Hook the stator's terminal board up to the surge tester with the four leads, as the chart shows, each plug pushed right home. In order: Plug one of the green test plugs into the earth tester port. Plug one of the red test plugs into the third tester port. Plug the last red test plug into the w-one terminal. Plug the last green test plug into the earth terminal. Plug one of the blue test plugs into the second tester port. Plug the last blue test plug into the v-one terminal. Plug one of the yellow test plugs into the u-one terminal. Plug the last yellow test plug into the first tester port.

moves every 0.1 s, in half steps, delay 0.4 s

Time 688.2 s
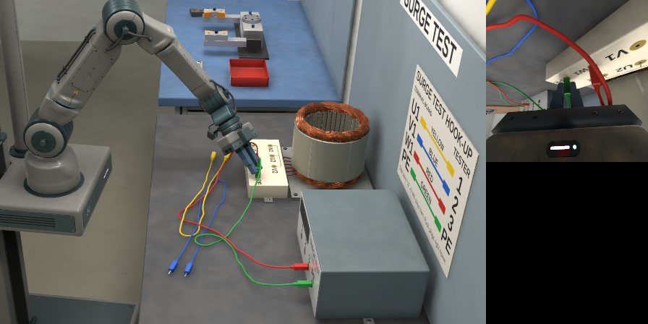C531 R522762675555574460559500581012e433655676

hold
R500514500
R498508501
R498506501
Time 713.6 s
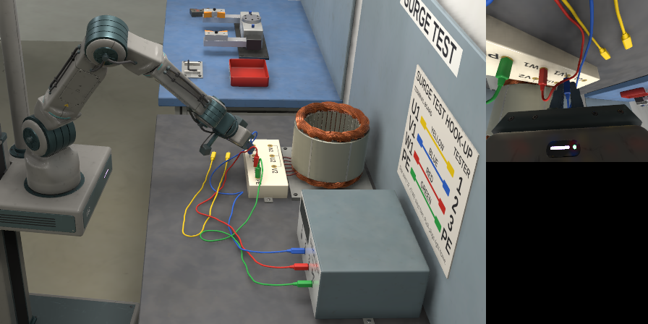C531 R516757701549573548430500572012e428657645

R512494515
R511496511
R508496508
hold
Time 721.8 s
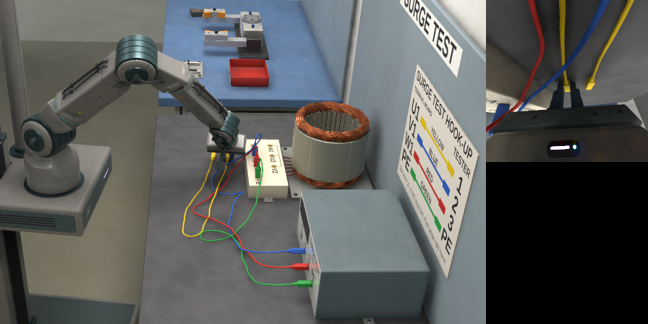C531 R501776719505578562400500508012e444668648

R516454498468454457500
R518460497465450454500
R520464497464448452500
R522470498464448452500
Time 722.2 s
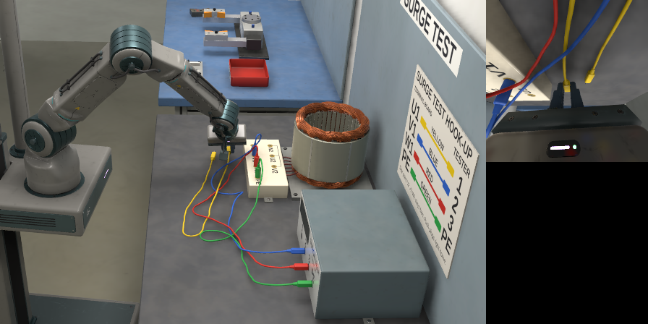C531 R502766718508584553402518487012e438661654

R523474500464448452500
R523476500464448450500
R523476500464446450500
R523480500464446452500
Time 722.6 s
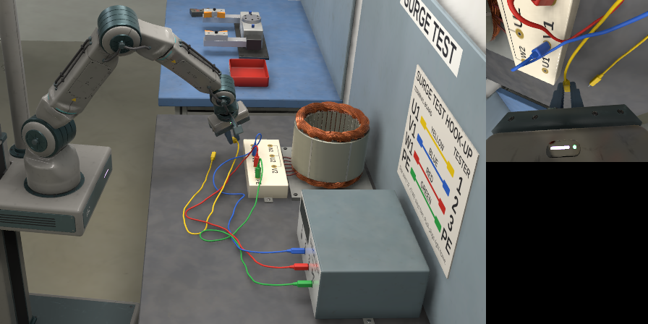C531 R506759718522591536426540446012e430654663

R523484502466448451500
R522488504467450453500
R521492507467452455500
R521500507470454456500
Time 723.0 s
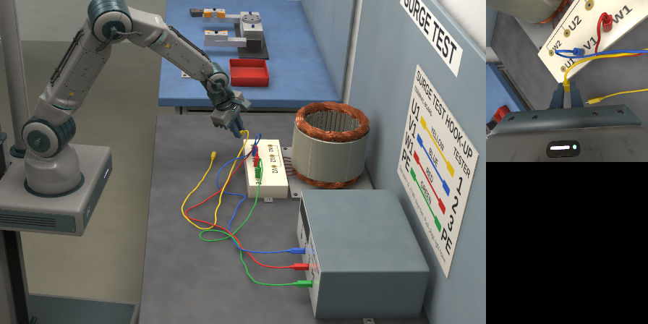C531 R510754718541588526464542417012e424650669

R521504507472456458500e490502577
R518506505474462464500e499510566
R518512499478472471500e508514554
R513516503487482481500e512514538
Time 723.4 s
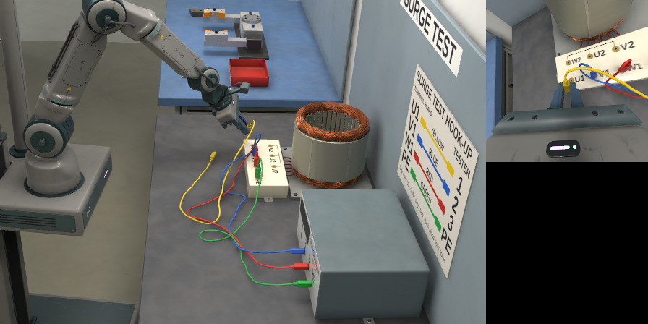C531 R515753719559577525510524403012e420648681

R509514502493490489500e510510522
hold
hold
hold
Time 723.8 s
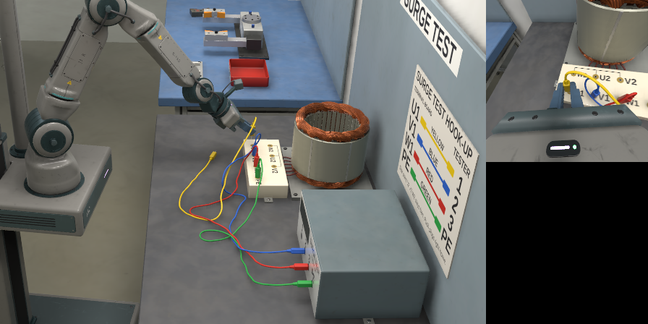C531 R519755720570565530539501408012e421650692

hold
hold
hold
hold
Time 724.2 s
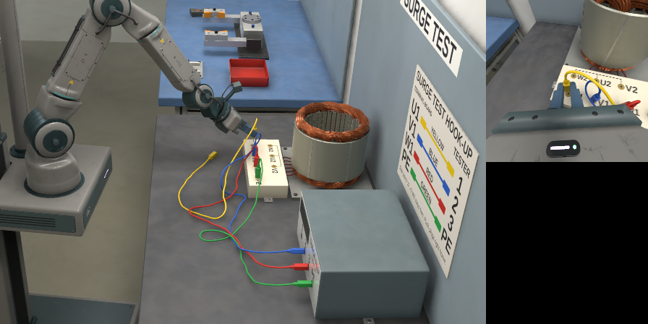C531 R520756720570564530540499408012e422651694

R500502500
R499504498
R498508499501500498500
R498510499
R500512500
R500510500
R499510498
R499510498
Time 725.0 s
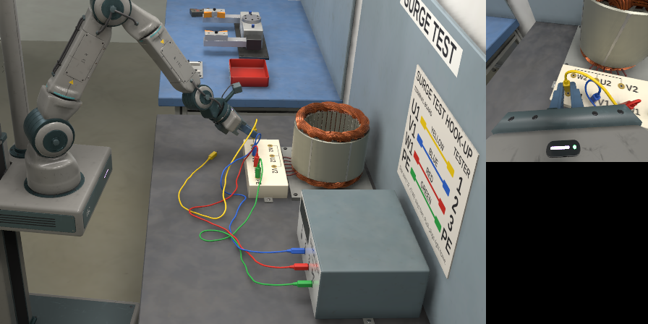C531 R519757720571563531540500408012e423652695

R500512500
R500512500
R500514500
R500514500
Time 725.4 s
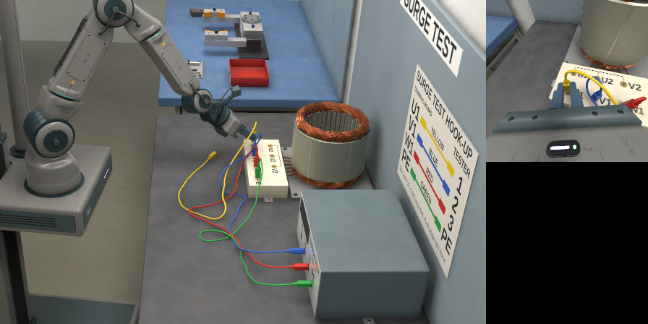C531 R519760720571563531540500408012e424653696

R500516500
R500518500
R500520500
R500518500
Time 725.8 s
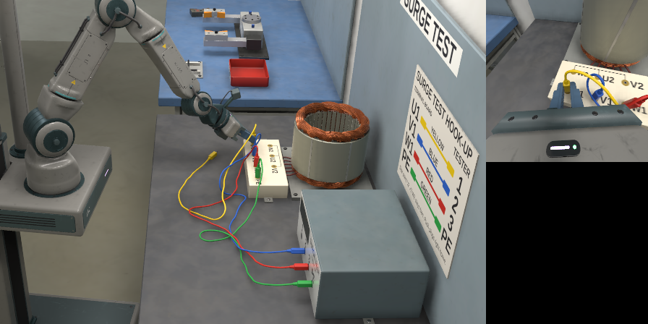C531 R519761720572562531540500408012e425654697

R500522500
hold
hold
R500514500
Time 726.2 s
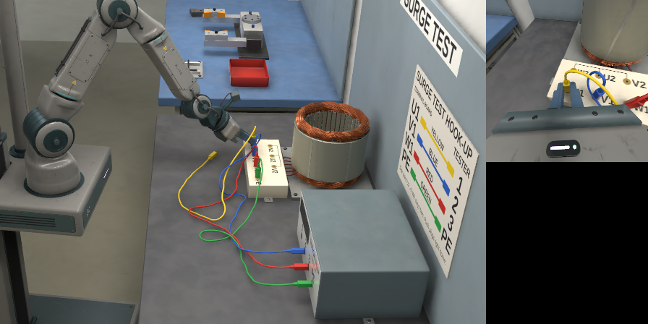C531 R519762720572562531540500408012e426654698

R498508499
R498506499
R498506499499500502518
hold
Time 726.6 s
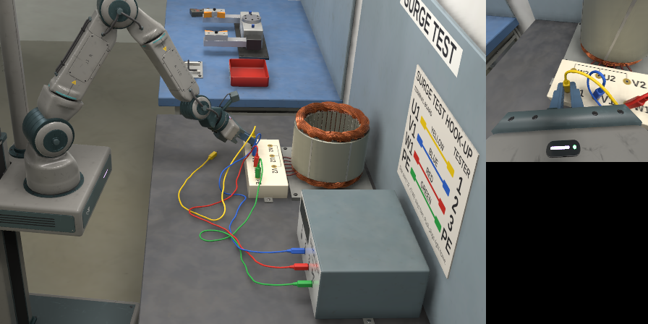C531 R519762720572561532540500408012e426654698

hold
hold
hold
hold
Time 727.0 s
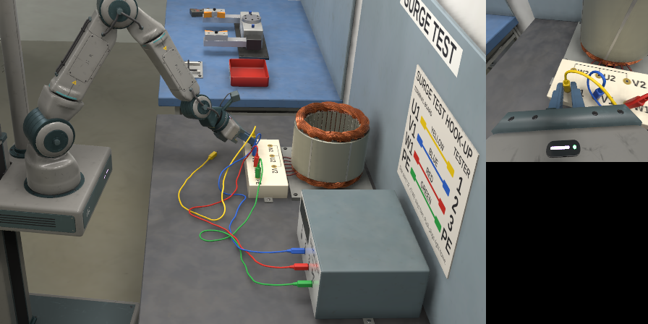C531 R519763720572563531540500408030e426654698

R489490497
R475480490498498501500
R450470484499490502500
R431468481497478505500
R415476486495462505500
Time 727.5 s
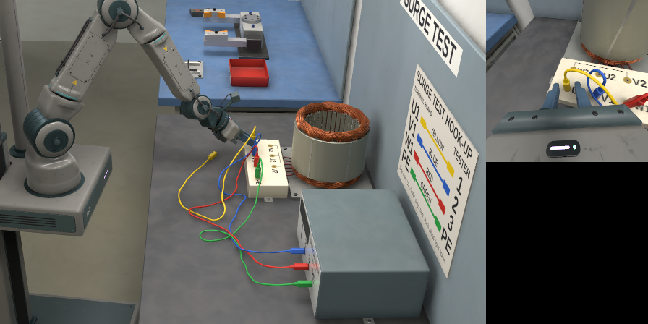C531 R518763720571563531540500408030e425654697

R407494492492446508500
R414526503490438511500
R425552508490438511500
R447564512492448510500
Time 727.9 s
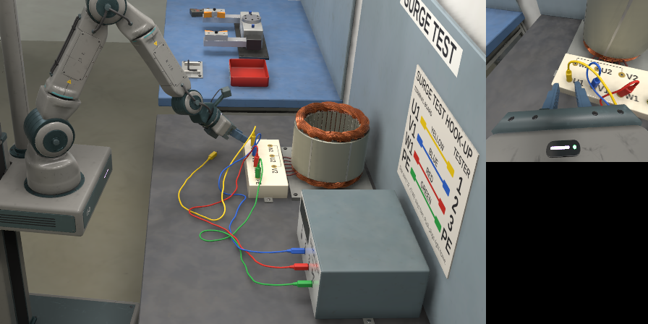C531 R505756717564565540554499416030e416647687

R466560511496462507500
R484542509497478505500
R495524505
hold
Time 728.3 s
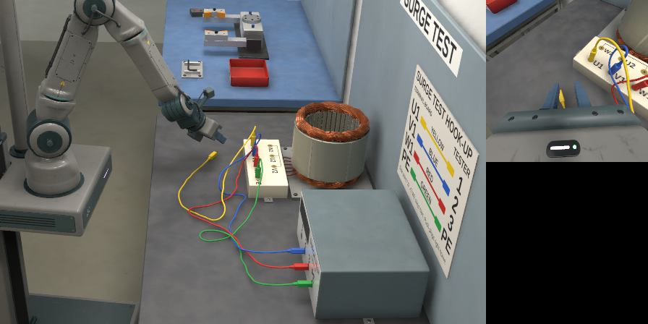C531 R489765718539572557583499445030e419648682

hold
R500500500
hold
hold
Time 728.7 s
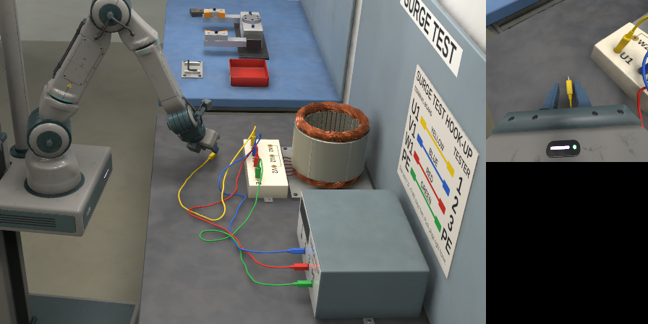C531 R487771719532573560588500453030e425651682

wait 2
R506512500502498499500
R510522499
R508526500
R504518499
R500514500499498498500
R500510500
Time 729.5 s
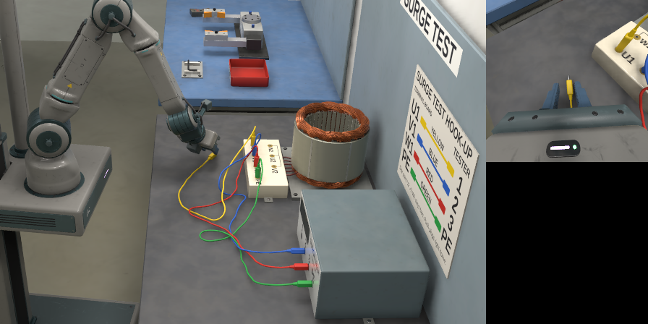C531 R488773719531573561589500454030e428652683

R500508500500500500500
hold
hold
R500508500498500501470
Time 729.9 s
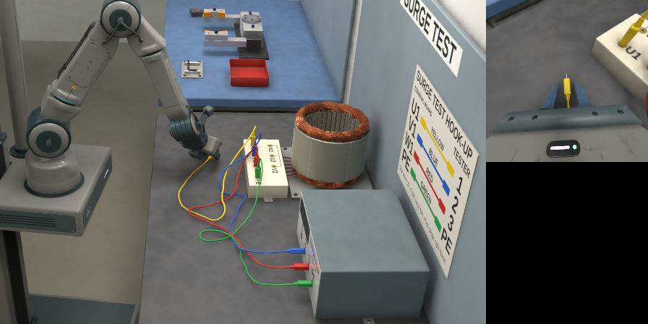C531 R489776719532572561589499455030e431654683

hold
hold
hold
hold
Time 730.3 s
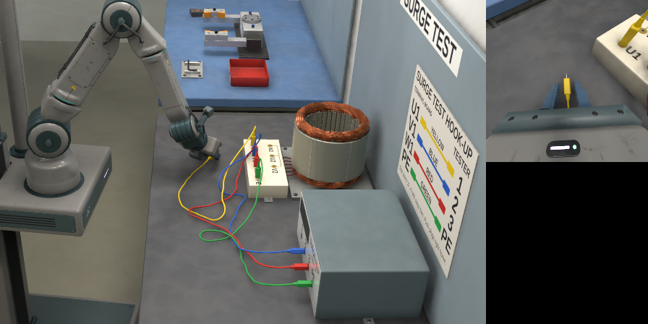C531 R488776719531572562589500455023e431654683

hold
R505492497
R506474492
R506442484500506500500
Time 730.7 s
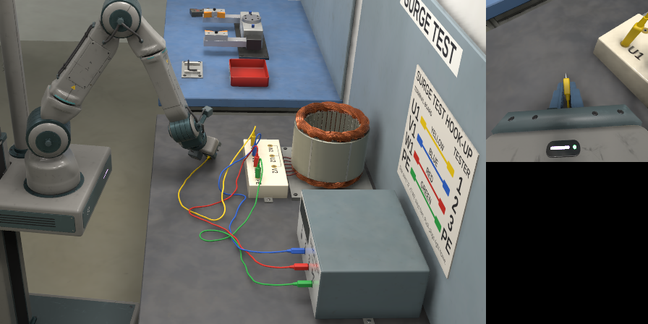C531 R488776719531572562589500455012e431654683

R508418467500512500500
R514406444500516500500
R520406426500520500500
R525414408500526500500
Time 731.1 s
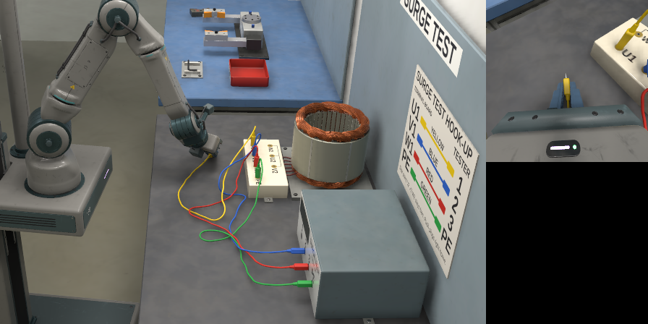C531 R489768717533573560588500452012e426651681

R528426395500530500500
R531442386500530500500
R534454379500530500500
R535468375500532500500
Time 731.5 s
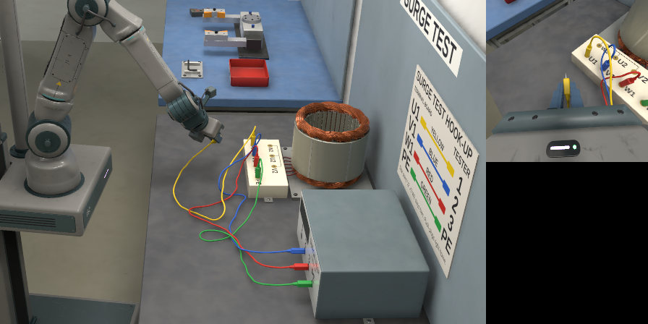C531 R493751703541573555580500440012e409643676

R536478372500532500500
R538492372498532501500
R542502371498532501500
R542512371500530500500
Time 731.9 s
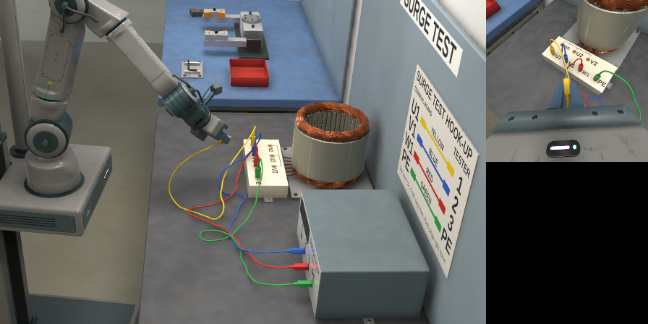C531 R501740674553573543563500422012e404642672

R545522374500530500500
R548532377499532498500e571530479
R549542383498532499500
R554552392498530501500
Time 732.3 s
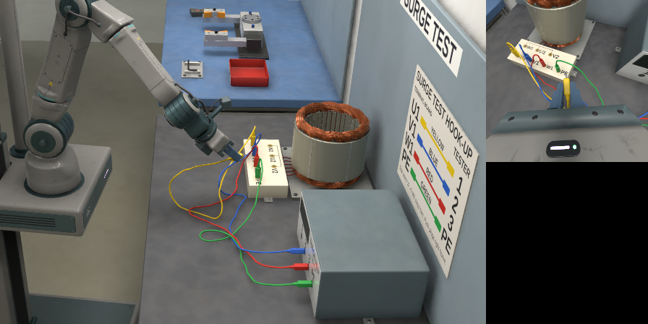C531 R510741647561573530544500410012e412645667

R560560399500530500500
R565566412499526498500
R566568430498524499500
R560558455498518499500
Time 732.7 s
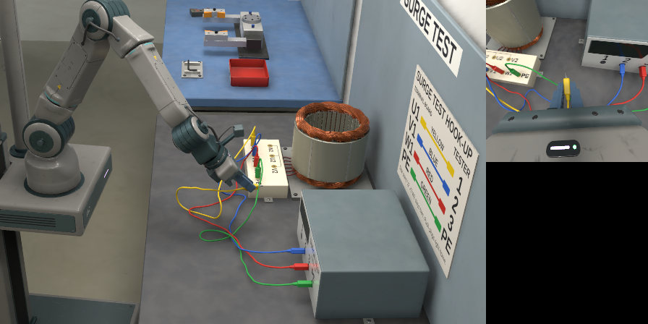C531 R519749626566574517525500403012e428652662

R551546474500512500500
R534530487
R520516497
R509506502
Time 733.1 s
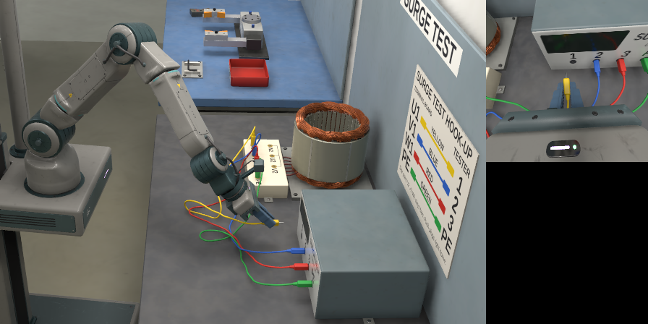C531 R534763609568573505508500400012e443665656

hold
hold
hold
hold
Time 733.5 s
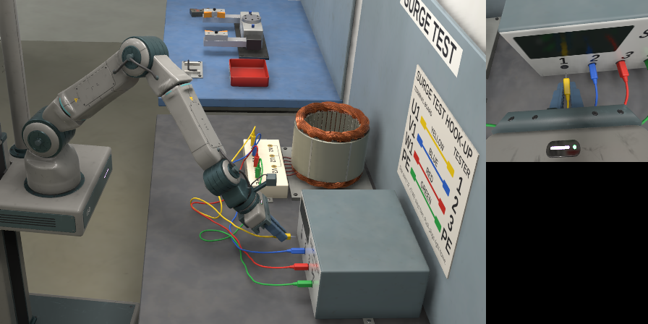C531 R537767608568573504506500400012e448670654

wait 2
R502498501499500498500
R505498503
R507500504
R511500503
R513500501
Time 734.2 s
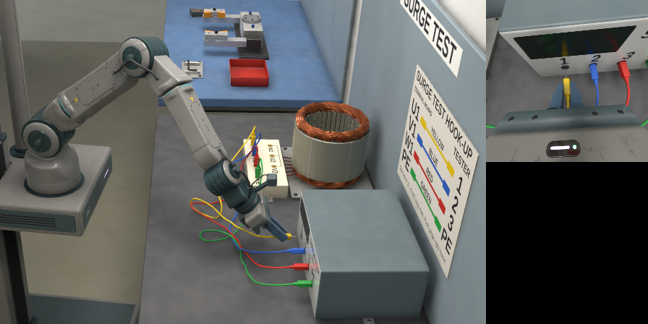C531 R537767608568573504506500400012e448670654

R510500499
R510498499
R511498501
R513500501
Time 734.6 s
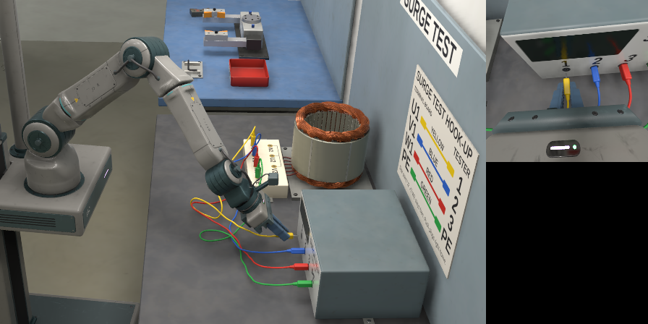C531 R539767609568573504506500400012e449670654

R513502503
R513502503
R513502503
R515502502
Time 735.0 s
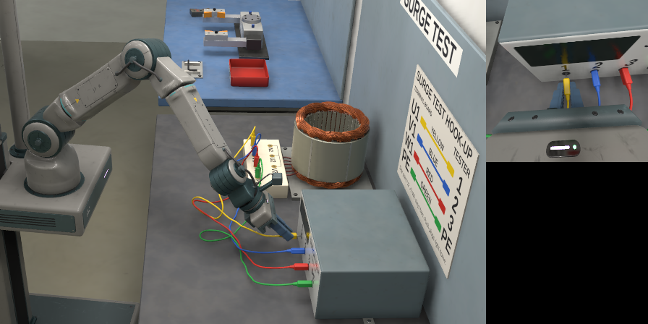C531 R541766609568573504506500400012e449671655

R519502501
R519502501
R519502501
R521502503
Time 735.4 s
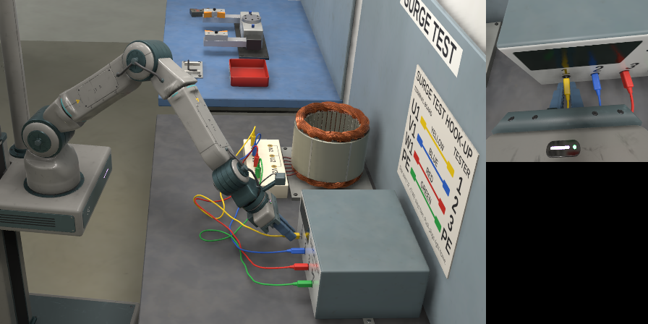C531 R543766609568573504506500400012e450672655

hold
hold
R510502499
R504502499
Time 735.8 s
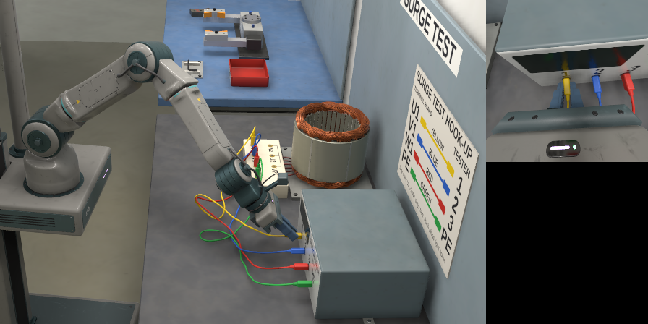C531 R544766609568574504506500400012e451673655

R502502499
R502502499499500498518
hold
hold
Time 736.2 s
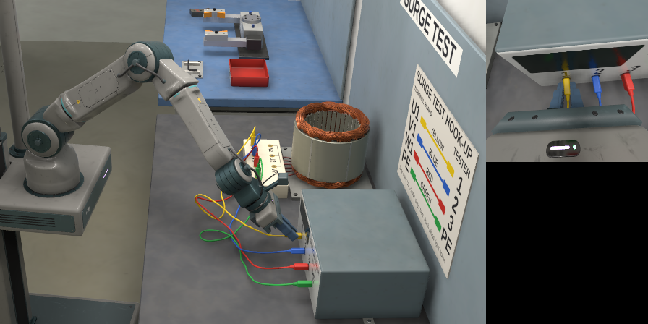C531 R544766609568573504506500400012e451673655

hold
hold
R502500499
hold
R499500498
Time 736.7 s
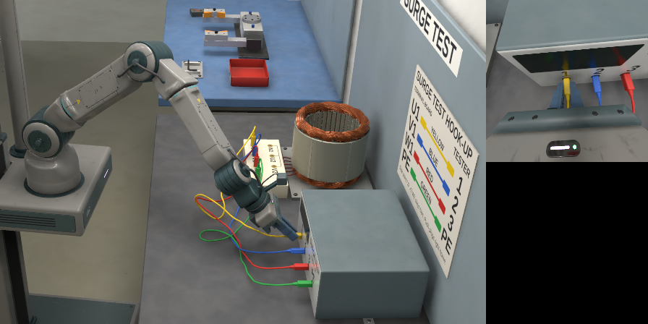C531 R544767609569573504506499400012e451673655

hold
hold
R501498502
hold
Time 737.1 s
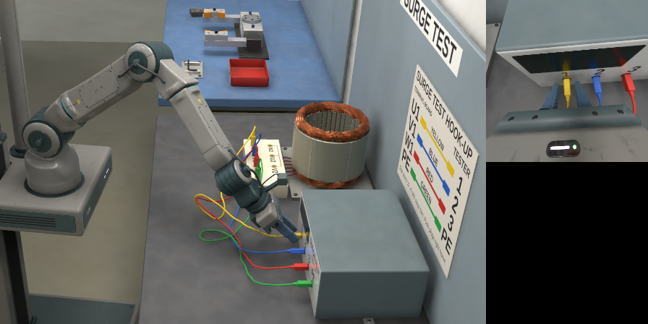C531 R544767609569573504506499400030e451673654

R500500500
hold
hold
hold
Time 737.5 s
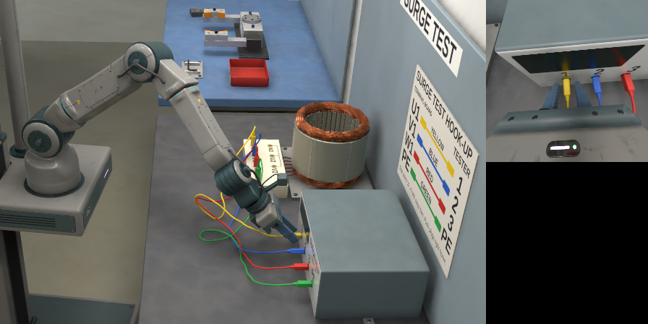C531 R544767609569573504506499400030e451673655

R499500498
hold
hold
hold
R494486500
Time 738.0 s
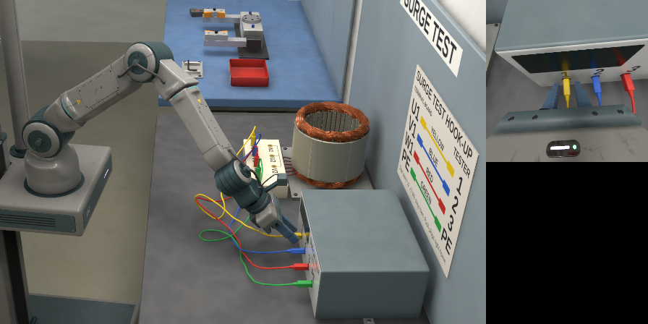C531 R544767609569573504506499400030e451673654

R484468500
R466440505500496500500
R451422509500490500500
R432408518500480500500
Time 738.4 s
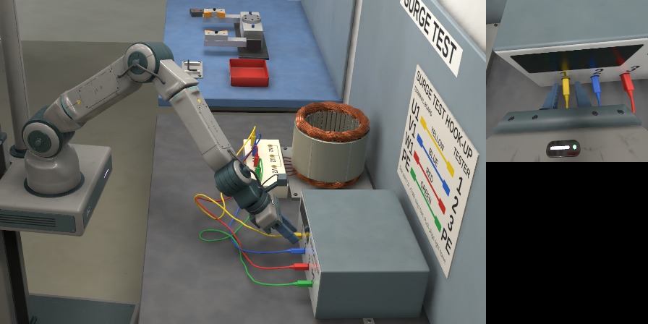C531 R544766609569573504506499400030e450672654

R420408532502472499500
R410418543502466499500
R407432548501466502500
R419450545501472502500
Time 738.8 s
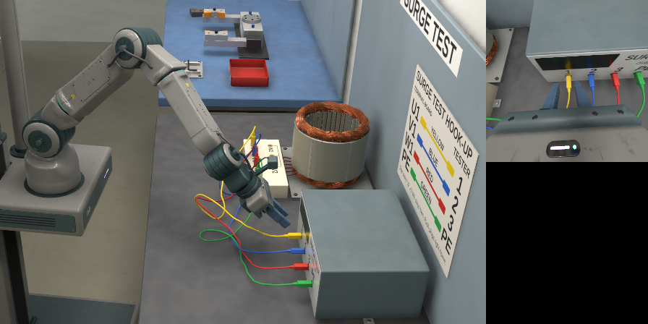C531 R532748612568572511516499401030e440661657

R438462538500480500500
R461478523
R478488512501496502500
R491496505
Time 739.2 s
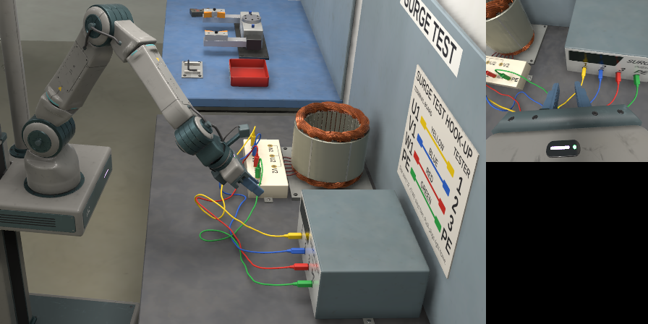C531 R516736620565572524535499406030e423650660

hold
hold
hold
hold
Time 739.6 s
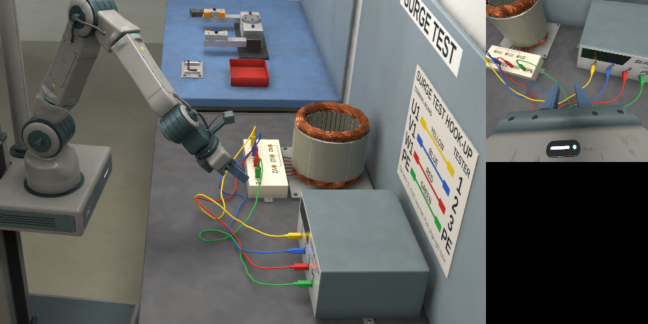C531 R510732623564572527539499408030e417647661

hold
hold
hold
hold
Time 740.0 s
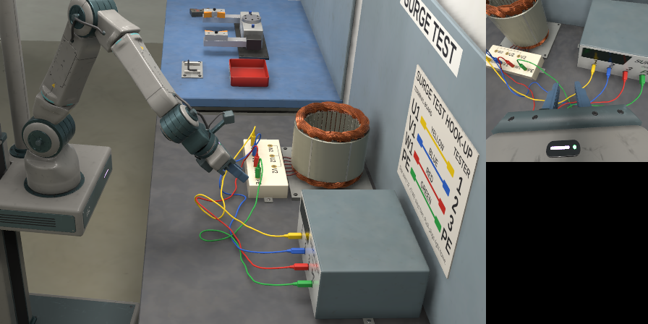C531 R510732623563573527540499408030e417647661

hold
hold
hold
hold
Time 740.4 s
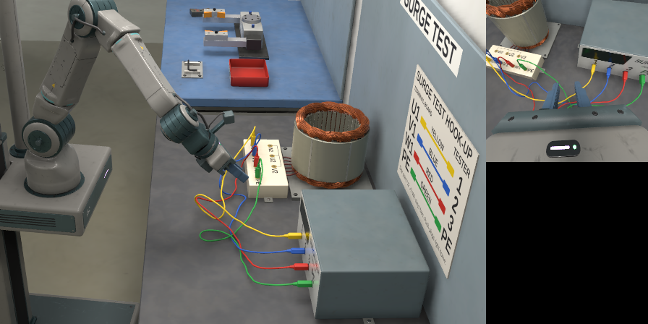C531 R510732623563573527540500408030e417647661

done
